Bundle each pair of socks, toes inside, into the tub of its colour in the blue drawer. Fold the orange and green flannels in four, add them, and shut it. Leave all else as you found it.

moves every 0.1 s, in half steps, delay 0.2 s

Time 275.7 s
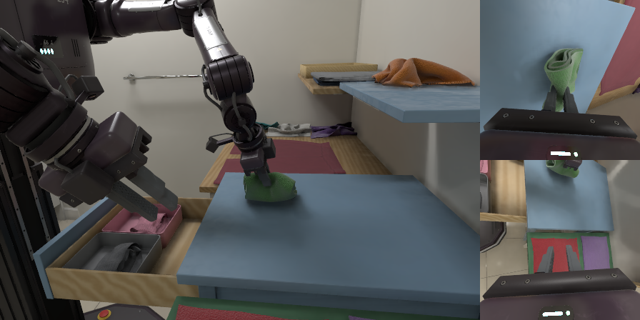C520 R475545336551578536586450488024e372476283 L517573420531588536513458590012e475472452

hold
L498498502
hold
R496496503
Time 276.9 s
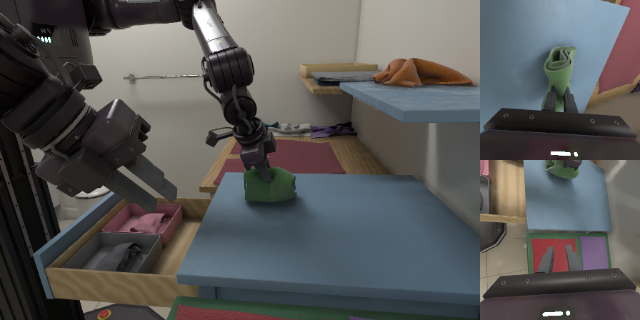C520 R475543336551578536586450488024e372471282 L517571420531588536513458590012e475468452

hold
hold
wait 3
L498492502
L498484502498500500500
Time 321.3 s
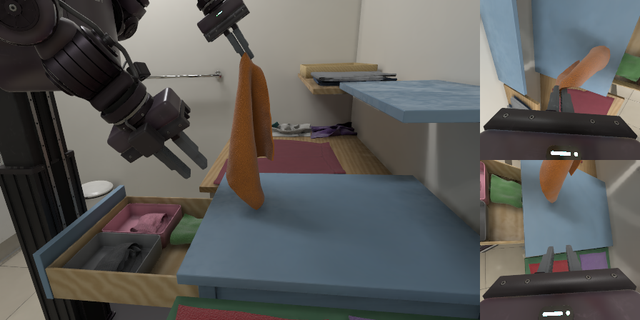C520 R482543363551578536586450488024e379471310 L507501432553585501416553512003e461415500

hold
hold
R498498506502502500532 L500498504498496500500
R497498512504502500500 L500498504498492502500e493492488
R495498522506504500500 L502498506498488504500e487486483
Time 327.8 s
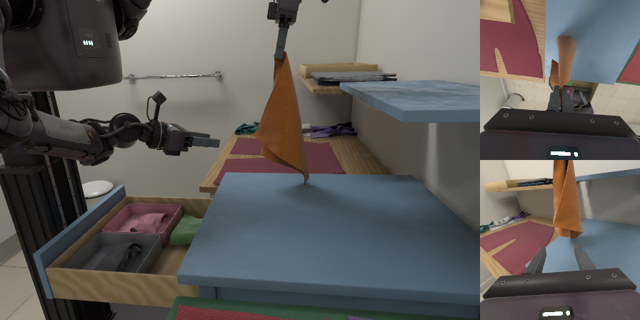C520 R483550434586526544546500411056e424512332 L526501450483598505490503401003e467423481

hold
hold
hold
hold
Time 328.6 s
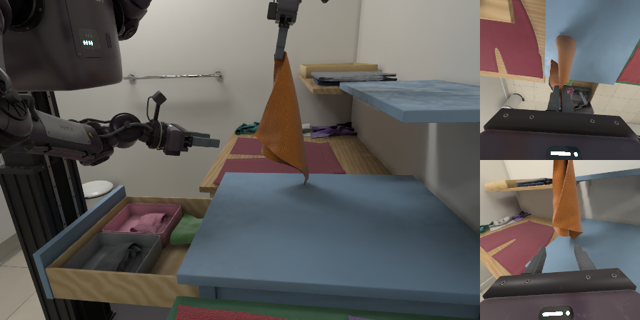C520 R483550434586526544546500411056e424512332 L526501450483598505490503401003e467423481

hold
hold
hold
hold
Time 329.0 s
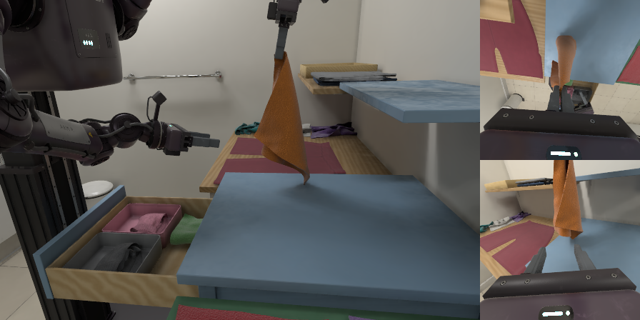C520 R483550434586526544546500411056e424512332 L526501450483598505490503401003e467423481

hold
hold
hold
hold
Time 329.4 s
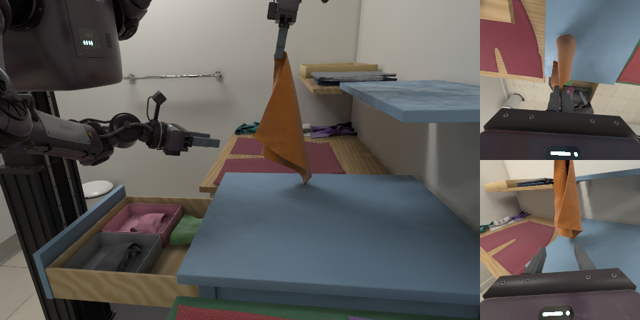C520 R483550434586526544546500411056e424512332 L526501450483598505490503401003e467423481

hold
hold
R502496508500506500486
R511496515500510502500e518518529
R522494527498516504500e527532551 L498500502
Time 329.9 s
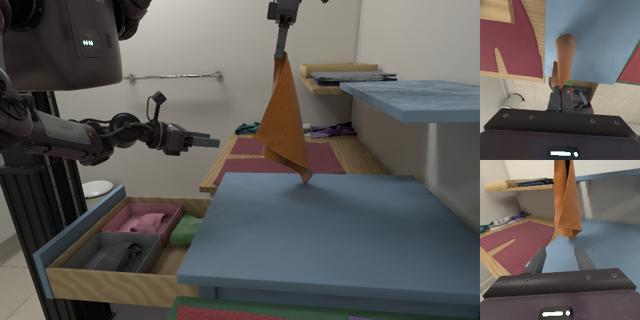C520 R483550434586526544545500411056e424512332 L526501450483598505490503401003e467423481

R530492534498524504500e522550573
R532492536498528504500e507562590
R532492534498530506500e493564597
R530494528498530506500e484560601
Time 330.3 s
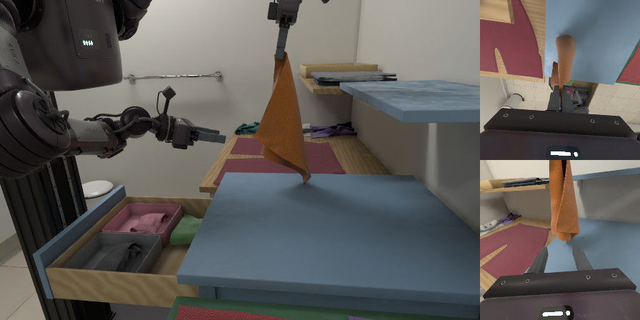C520 R489549440591528531532501405043e428520343 L527501449483598505490503401003e467423481

R529496520498530506500e477550597
R529498512498526504500e475538584
R528500506498520504500e477526563
R528500504e480516537
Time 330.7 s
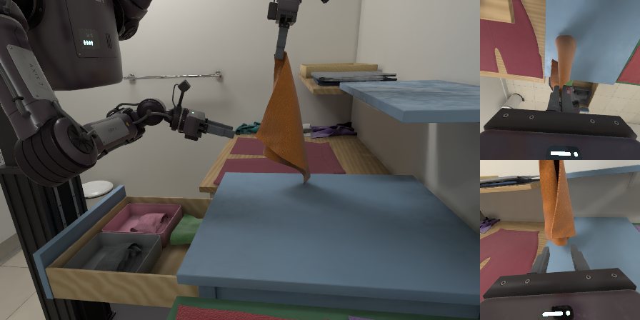C520 R496548446594533510510501401042e425533364 L526501450483598505490503401003e467423481

R528500504e481510517
R528502502e483508511
R526502503e485506511
R524504503500500500500
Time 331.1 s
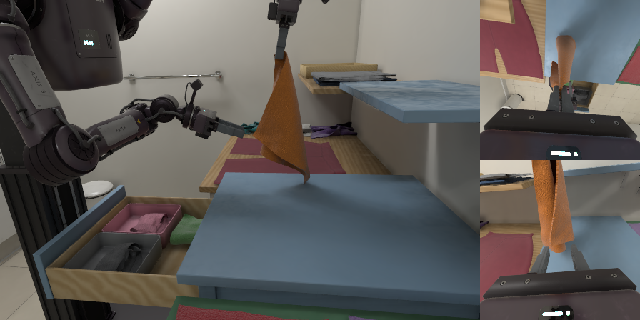C520 R503549447594534504504500400042e420537374 L527501450483598505490503401003e467423481

R524506505
R522508503
R522510501
R520510499
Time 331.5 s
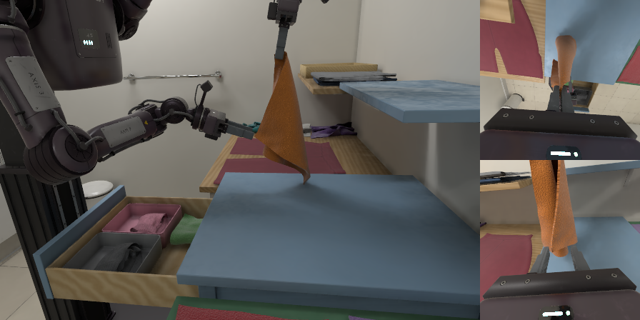C520 R509550448594534503504500400042e419538376 L526501450483598505490503401003e467423481

R518510499
R512508499
R506504500
hold
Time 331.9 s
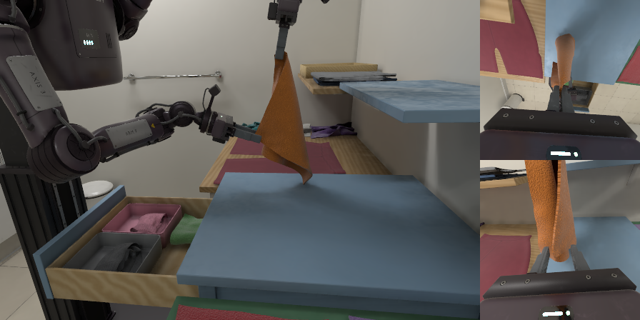C520 R514553447594534503504500400042e420538376 L527501450483598505490503401003e467423481

R498498498
hold
hold
hold
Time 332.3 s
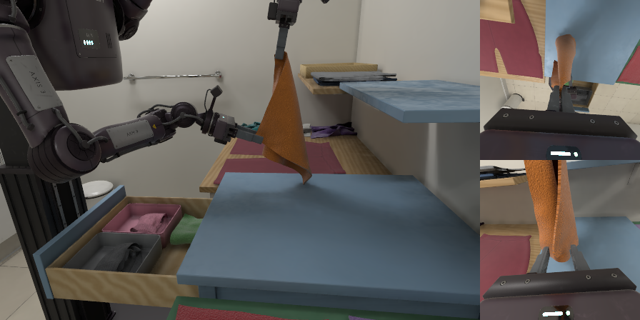C520 R515553447594534504504500400042e420538376 L527501450483598505490503401003e467423481

hold
hold
hold
hold
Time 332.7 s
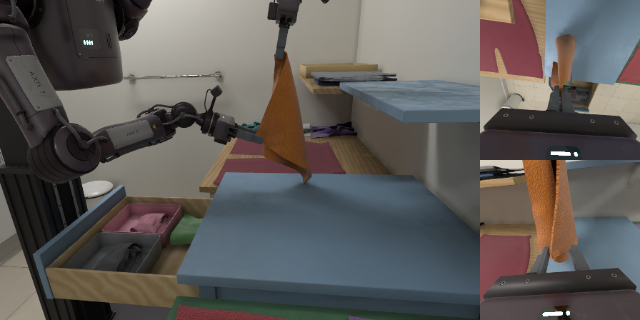C520 R515553447594534504504500400042e420538376 L527501450483598505490503401003e467423481

hold
hold
hold
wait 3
R498498502500500500492
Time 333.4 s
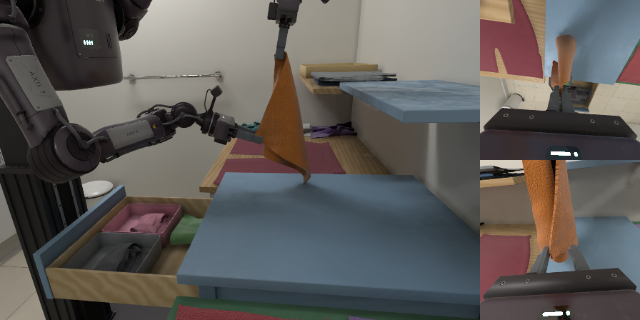C520 R515553447594534504504500400042e420538376 L527501450483598505490503401003e467423481

hold
R498496504
R498496504
R498498502500500498492
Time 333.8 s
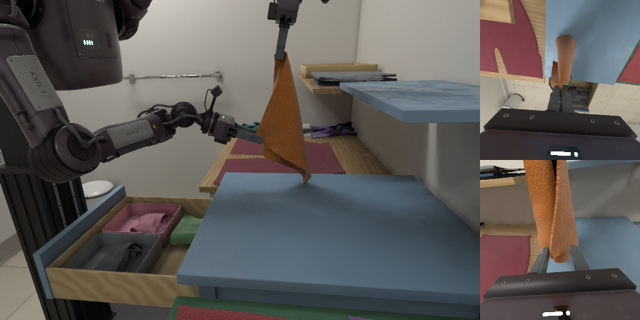C520 R515553448594535504504500400038e420538376 L527501450483598505490503401003e467423481

hold
R498498500500500500492
hold
R498498500500500500492
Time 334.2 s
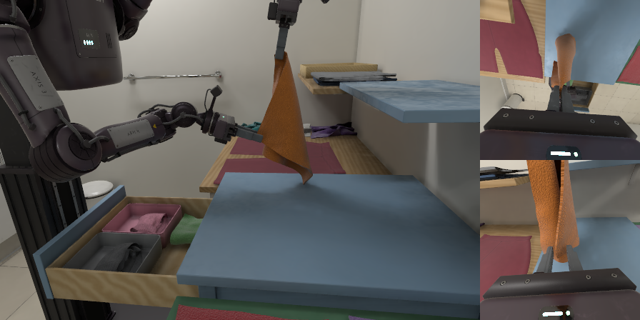C520 R515553448594534504504500400019e420538377 L527501450483598505490503401003e467423481

hold
R498498500500500500496
hold
R498498498500500500497
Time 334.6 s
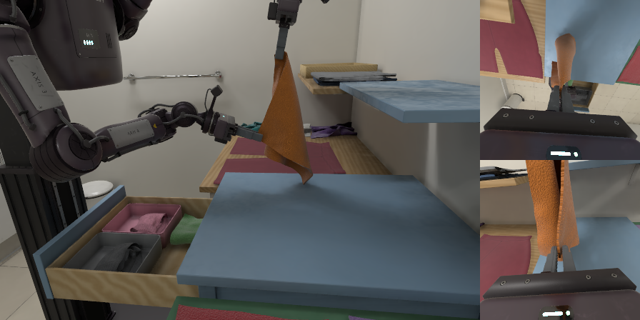C520 R515553448594534504504500400004e421538377 L527501450483598505490503401003e467423481

hold
hold
hold
hold
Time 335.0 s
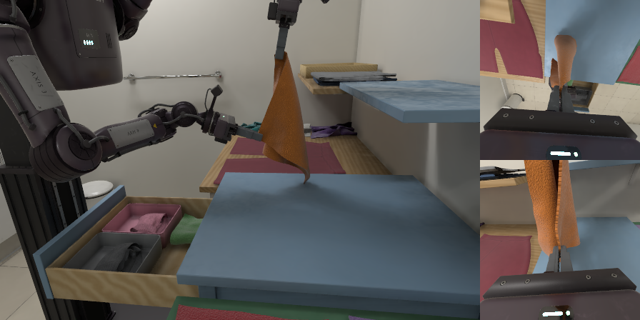C520 R515553448594534504504500400003e421538377 L527501450483598505490503401003e467423481

hold
hold
hold
hold
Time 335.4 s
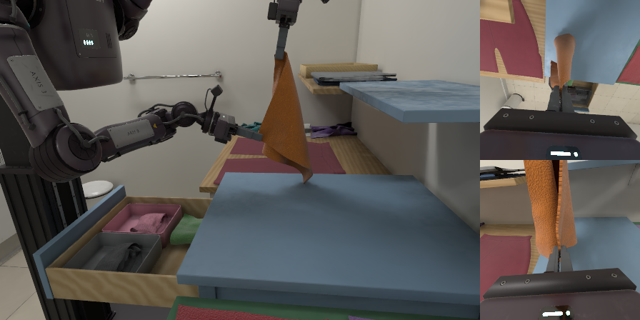C520 R515553448594534504504500400003e421538377 L527501450483598505490503401003e467423481

hold
hold
hold
hold
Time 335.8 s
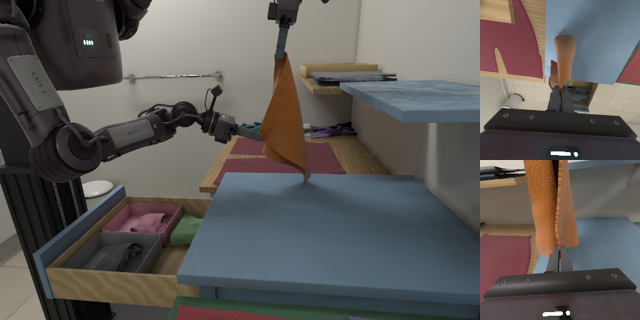C520 R515553448594534504504500400003e420538377 L527501450483598505490503401003e467423481

hold
hold
hold
hold
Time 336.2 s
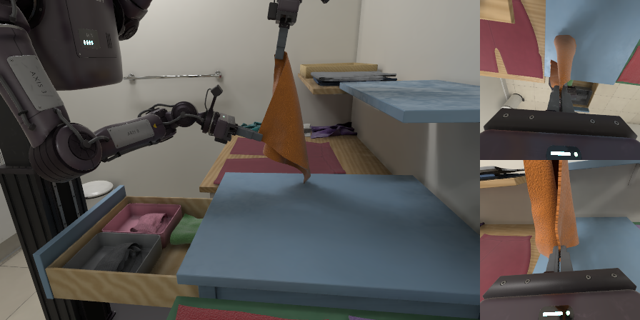C520 R515553448594534504504500400003e420538377 L527501450483598505490503401003e467423481

hold
hold
hold
hold
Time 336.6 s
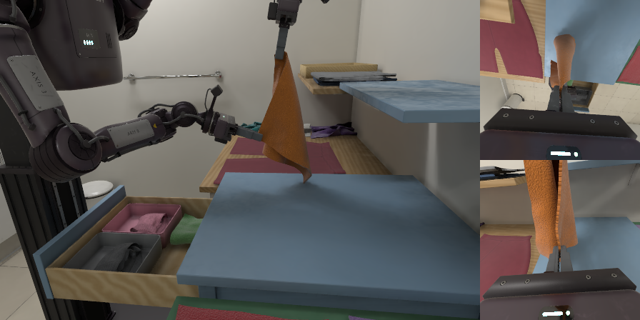C520 R515553448594534504504500400003e421538377 L527501450483598505490503401003e467423481

hold
R496498496500496500500 L496498500502502500500
R494496492500492500500 L496496498502506498500
R493494484500484500500 L496494496502512496500
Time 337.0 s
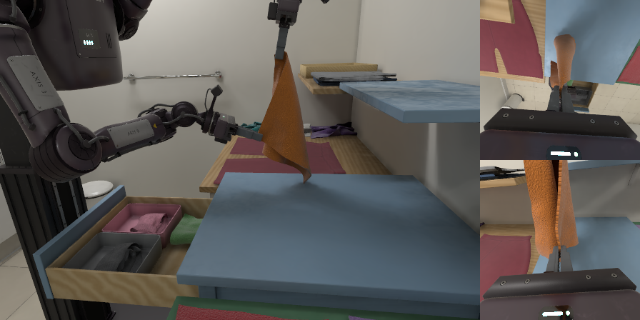C520 R515553448594534504504500400003e421538377 L527501450483598505490503401003e467423481

R493490480500478500500 L494492496504516496500
R491488476500474502500 L494492494506518496500
R489486475500472502500e489472408 L494492494506520496500
R488486473500470502500 L494492496504520494500
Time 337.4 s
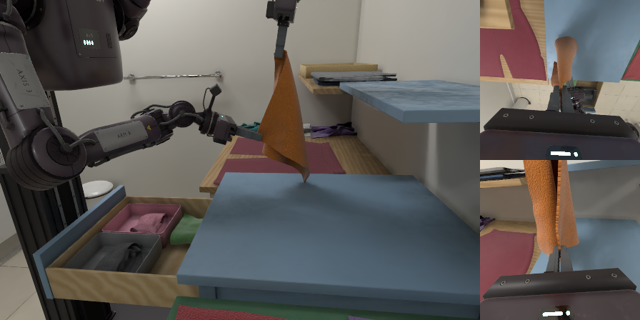C520 R514552445592535516517500401003e419536366 L526500449486599509480506402003e465422480

R489486475500470502500 L494492496504522494500
R489486477500470500500 L494492498504522496500
R489484477498470500500 L492492498506520496500
R489484475498472502500 L492492498506520494500
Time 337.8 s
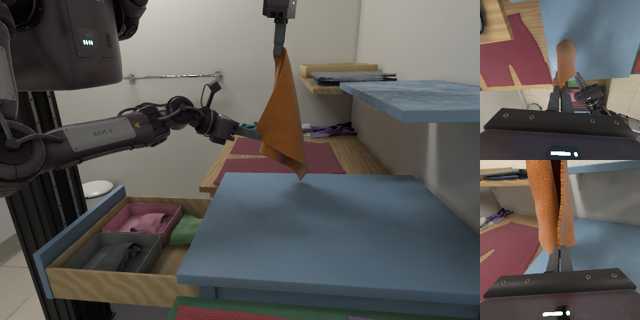C520 R512549439586536535538500407003e415530347 L526499448492599514465510407003e463419478

R486486473498472504500 L492494498504522494500
R486486471494472506500 L490494501504522496500
R488484471492474508500 L488492499506522496500
R488484471490474509500 L488492499506524494500
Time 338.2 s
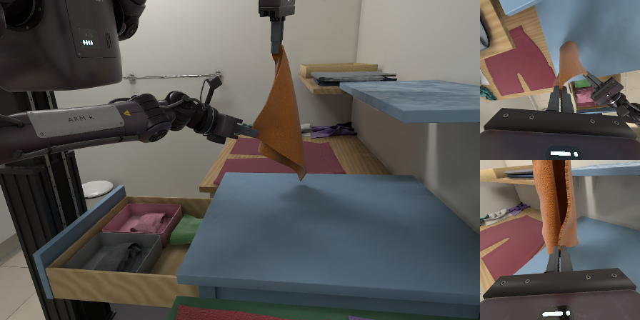C520 R509546432576539551556499417003e413520334 L524497447498598518451515414003e460416478

R486482469490474509500 L486492499504524494500
R486480469490474509500 L486492499504522496500e494494506
R486482469490474509500 L486494499506522496500e498500506
R488482469490474509500 L484496499506522494500
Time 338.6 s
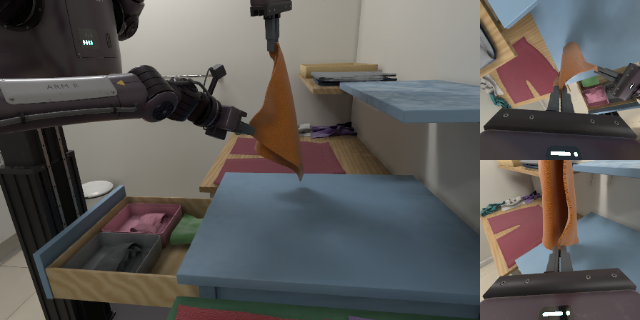C520 R507542425563547562571498429003e413510325 L522496446506597522437521425003e457413479

R488480469492474508500 L484494499506522494500
R486480471490474509500 L484494499504524496500
R486482471490474507500 L484496497504522496500
R486484471484480505500 L484498499504522494500
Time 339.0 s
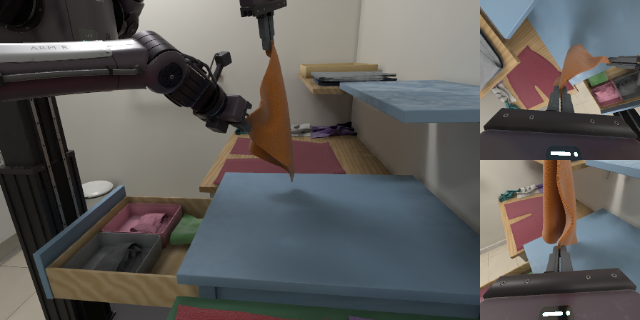C520 R504538417547555569583499444003e415501320 L519495445514596524427526437003e455411481

R488484469478484503500 L484500499504522494500e497496510
R490482470476486503500 L484502499506520496500e505502512
R492484468474488501500 L484504499506520496500
R490484470474490501500 L484506499504520496500
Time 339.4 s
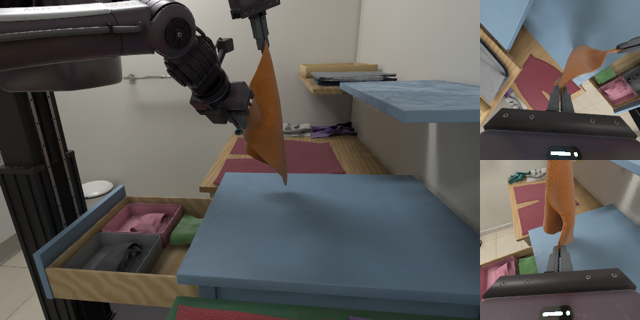C520 R502535410535565567590496457003e418495318 L516495444522595524418531451003e452408484

R490484470474490501500 L484506499504522494500
R490482470474488501500 L482508499504522494500
R488482471474488501500e528472504 L480510497504520496500
R490484470474490499500e524466503 L482510499504520496500
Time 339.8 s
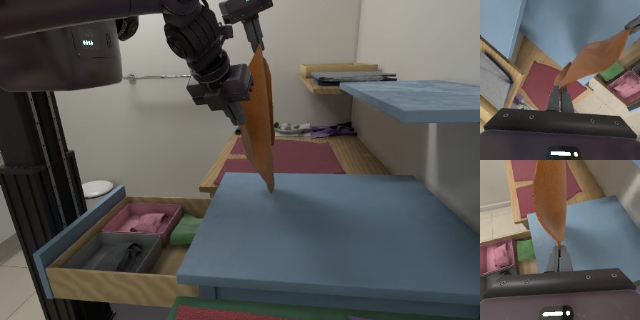C520 R500531403529578556593490466003e422490318 L513497443529593523413536466003e452407487

R490486470474490499500e526460505 L482512499506522496500e504502506
R488486473472488502500e526456505 L482514497506522494500e515508509
R488484473474490501500e522458505 L482516497504520494500
R488484473476496493500e508464500 L482518497504518496500
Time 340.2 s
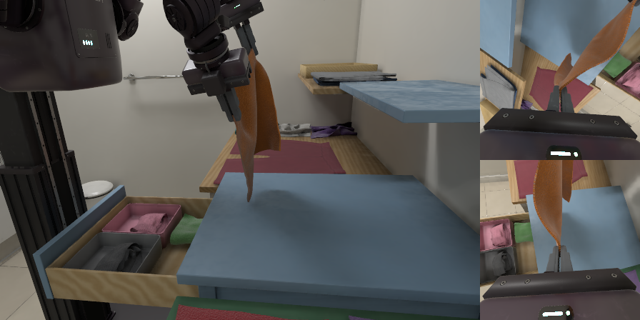C520 R498528395525587542596484476003e427482318 L509500442536591522410540482003e451406489

R489486475475500487500e498462494 L480522495504516498500
R486486473477502485500e492466492 L477528491502514496500
R486484473477504483500e494468494 L479534491502514496500
R487486475477504483500e492470494 L482542493504514498500
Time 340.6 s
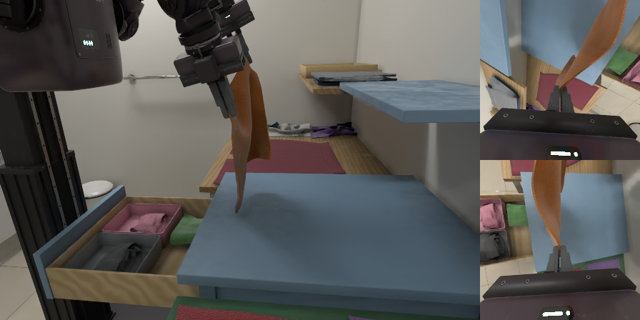C520 R496525389529592525595475482003e429473318 L506504441542589519410543495003e452407490

R489486475477502483500e494468498 L482546495504514496500
R487486477477502485500e496470498 L482546493502514496500
R485488479479504485500e496476498 L482546493502514498500
R487490485485502489500e498480502 L486534495502510498500
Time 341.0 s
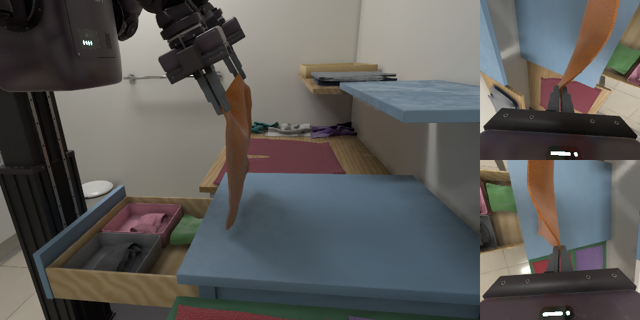C520 R493522383541591509591461485003e426466316 L502514438546587517411546505003e454409486

R492494492490502495500e502486500 L488520499502506498500
R496496496e504494502 L494508500500504498500
R498498502498500498500e500496500
Re500500500
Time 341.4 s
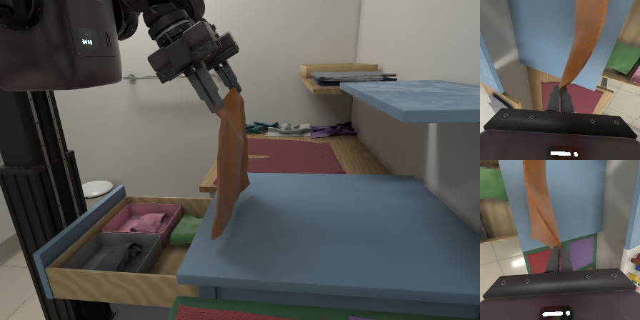C520 R491521379547588499588453488003e426461316 L499521437548586515412547512003e456411482

hold
hold
hold
hold
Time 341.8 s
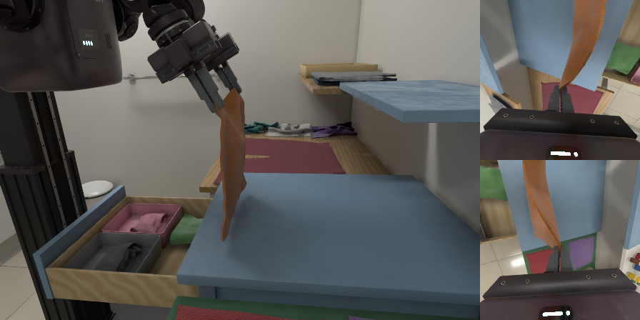C520 R491521379547588499587453488003e426461316 L499521437548586514413547512003e456412483

hold
R498498504 L500498502
hold
hold
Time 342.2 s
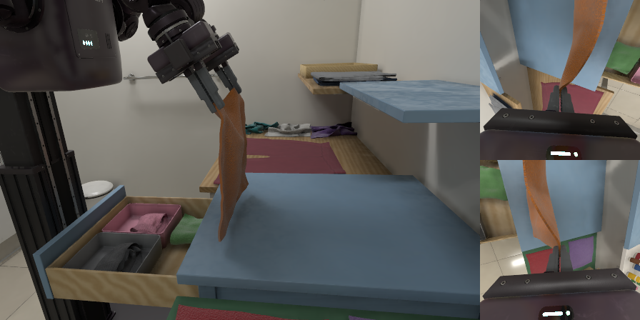C520 R491521379547588499587453488003e426461316 L499521437548586514413547512003e456412483

hold
hold
hold
hold
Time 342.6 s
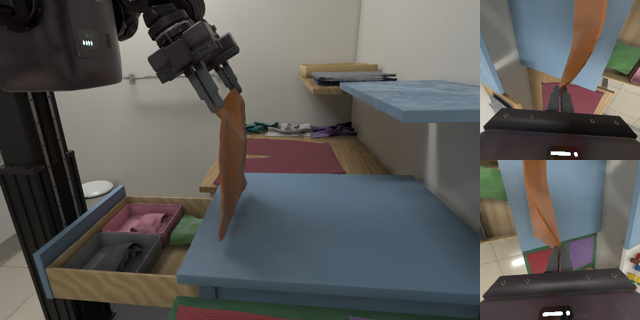C520 R492521379547588499587453488003e426461317 L500521437548586514413547512003e456412483

hold
hold
hold
hold
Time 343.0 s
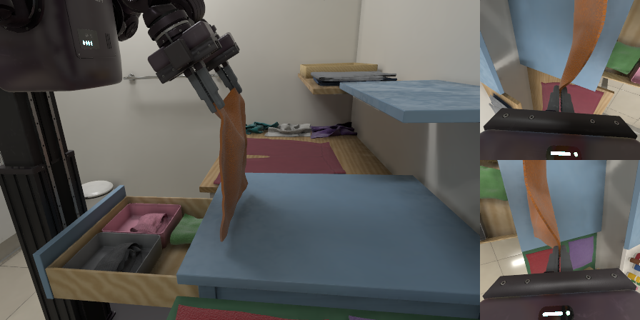C520 R491521379547588499587453488003e426461316 L500521437548586514413547512003e456412483

hold
hold
hold
hold
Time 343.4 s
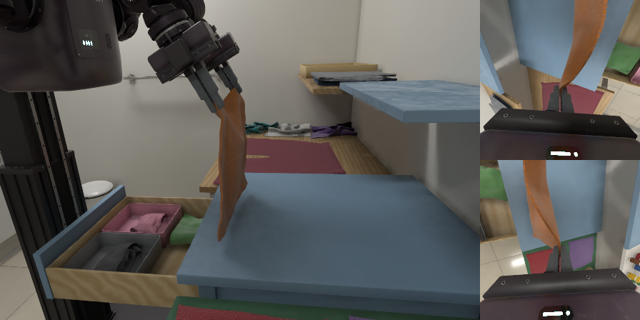C520 R491521379547588499587453488003e426461316 L500521437548586514413547512003e456412483

hold
hold
hold
hold
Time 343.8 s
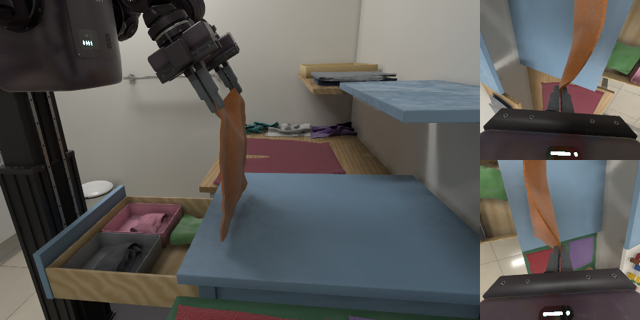C520 R491521379547588499587453488003e426461316 L500521437548586514413547512003e456412483

hold
hold
hold
hold
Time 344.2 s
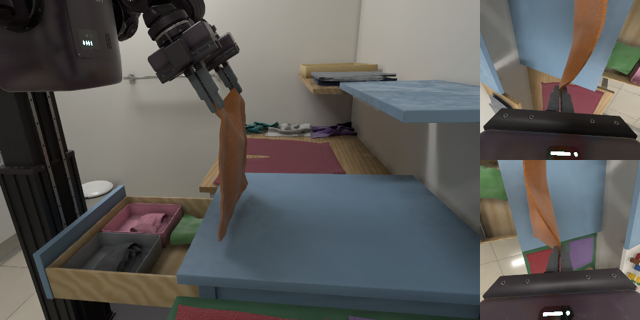C520 R491521379547588499587453488003e426461316 L500521437548586514413547512003e456412483

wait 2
R500498502 L500500504
R504500500e498496498 L504502504
R508504498500500500500e498490500 L510504505500500502500
R514506495500500502500e500492500 L514506505
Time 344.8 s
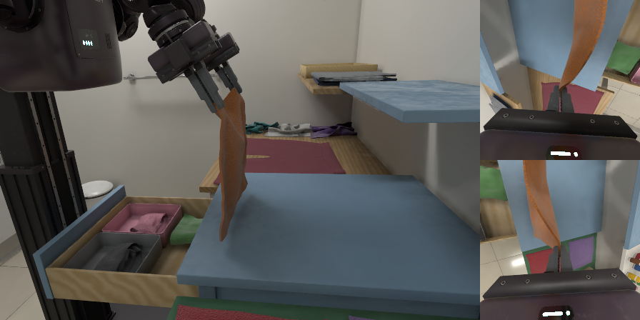C520 R492521379547588499587453488003e426461317 L500521437548586514413547512003e456412483

R518508495e504498502 L518510505500500502500
R520510495500500502500e506496504 L520512505500500502500
R522516495500500504500e508488506 L522516505500500504500
R524518499e510484507 L524520503500502504500
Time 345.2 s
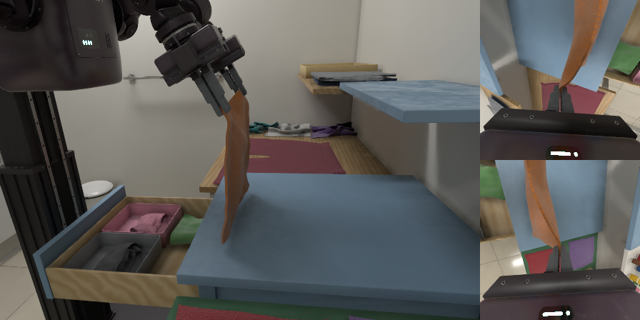C520 R495523378546589499588454488003e426459317 L503523438547587515412546512003e458413483

R526522499500500504500e515488509 L526522499500502504500
R526524497500500504500 L526526499500500504500
R528526496500500504500 L528528498500500506500
R528530498500500504500 L530528498500500506500e532536494
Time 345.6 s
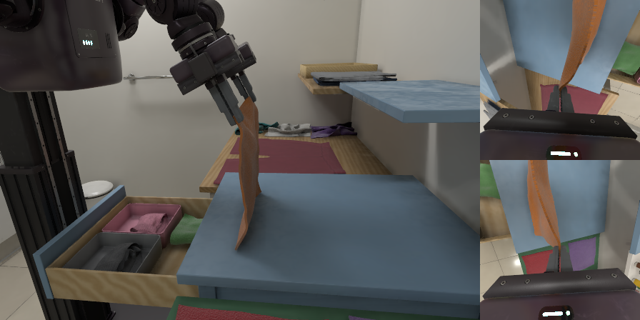C520 R501527377543590499590458488003e428457318 L509527437544589515410543512003e461417482

R530530498500500504500 L532530498500500504500e538544500
R532532498500498504500 L532534500500500504500e538550500
R534534496500498506500 L532534500502500506500e534554500
R534534496500500506500 L534534496500502506500e532556498
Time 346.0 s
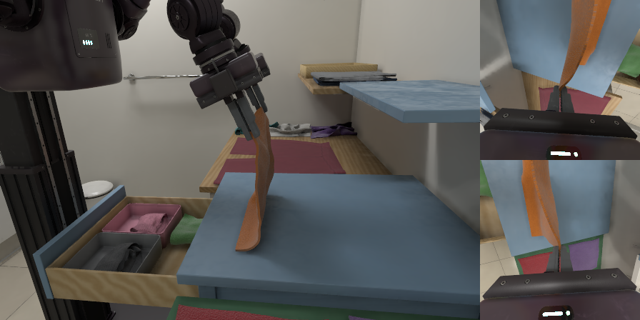C520 R508534375539592499591461487003e433458321 L516534436540590515409539512003e468424481

R534534498 L534534496500502504500e530556498
R532534498500500502500e527524519 L534534498500500502500e528558496
R532534496 L532534498e524558495
R534532496 L532534498e520556493
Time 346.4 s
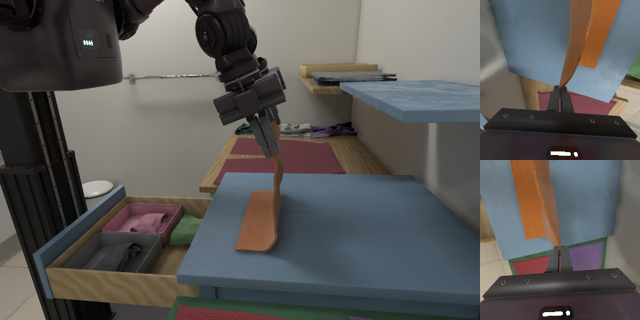C520 R516542374536593500593465487003e439461325 L524542435537592516407535513003e474435481

R534532498 L532534498e516552491
R532534498 L532534498e513552485
R532532496 L532532496e509548483
R528530498 L530530496e507548486
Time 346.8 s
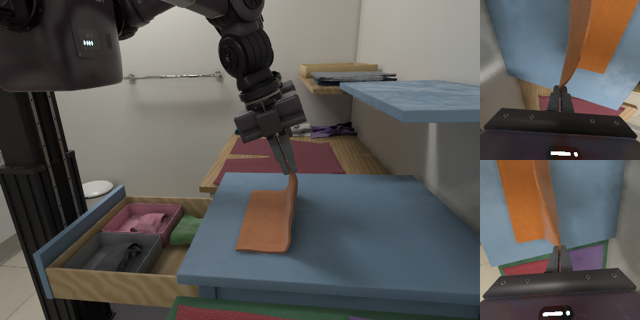C520 R524550373535594500593465487003e443465328 L532550434536592516407534513003e479447480

R520520499 L520522499e505540488
R512512499 L510514501e501524488
L504504502
R498498502500500500500
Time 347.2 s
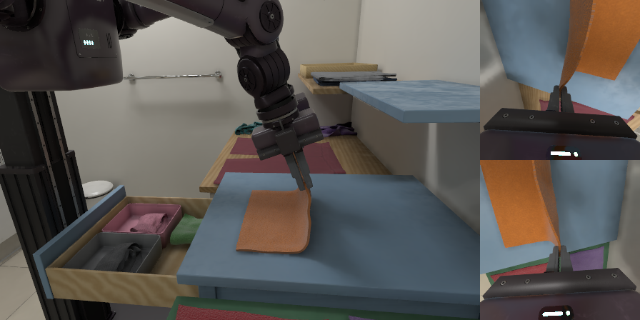C520 R530557372535594500593465487003e447468332 L539557434536592516407534513003e480456478

hold
hold
L498498504500500502500
hold
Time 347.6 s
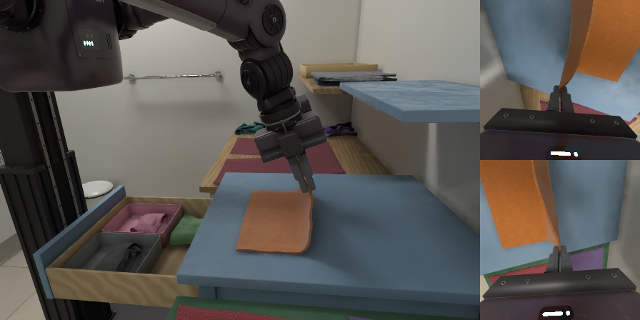C520 R531558372535594500593465487003e448469332 L540558433537592516407535513003e480456477

R494500502 L494500502500500500500
R490502503500500498500 L490504503500500496500
R484508503500500494500 L484510505500500494500
R476516505499500490500 L476516505497500490500e507518518
